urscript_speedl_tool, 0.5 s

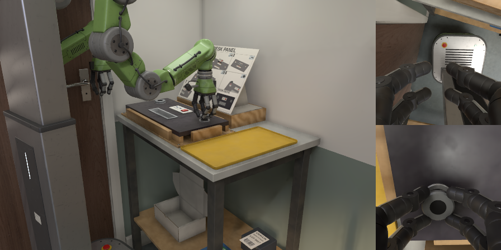R 64 368 1237, 0 100 0, -56 0 83, 18, tips 20 -17 146, 18 18 146, -18 16 146, -18 -17 146. L -376 293 1357, 0 100 0, 74 0 -67, 16, tips 18 16 146, 18 -16 147, -18 -16 147, -18 16 147. Base. Camera 448, 0 32 95, 100 1 0

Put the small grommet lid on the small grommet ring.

speedl(in_tool([0.000, 0.000, 0.017, 0.00, 0.00, 0.00]), a=5) # right
rq_move(248) # right
set_thumb([0.000, 0.000, 0.000]) # right
set_index([0.002, 0.000, 0.002]) # right
set_middle([0.002, 0.000, 0.000]) # right
set_ring([0.002, 0.001, 0.001]) # right
speedl(in_tool([0.000, 0.000, 0.000, 0.00, 0.00, 0.00]), a=5) # left
rq_move(221) # left
set_thumb([0.000, 0.000, 0.000]) # left
set_index([0.000, 0.000, 0.000]) # left
set_middle([0.000, 0.000, 0.000]) # left
set_ring([0.000, 0.000, 0.000]) # left
set_base([0.000, 0.000, 0.000])
